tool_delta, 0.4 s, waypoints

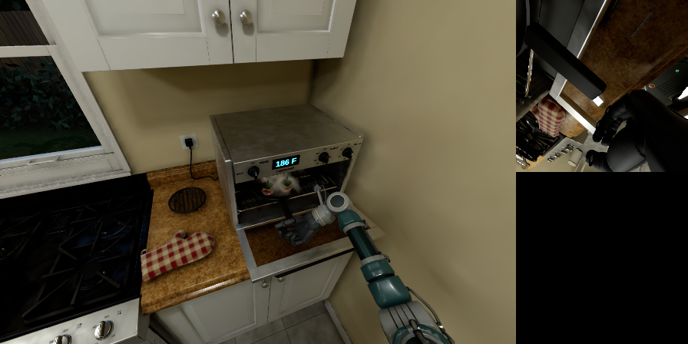R 68 564 405, -97 0 -23, -3 100 9, 8, tips 15 19 124, 20 42 116, 5 43 114, -10 38 83, -21 39 75. Base. Head -14 37. Camera 1616, 0 61 79, 100 0 0

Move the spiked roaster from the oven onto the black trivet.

R512503502500500500499t500501499i500500500m500500500r500498507l501500506 B500500500
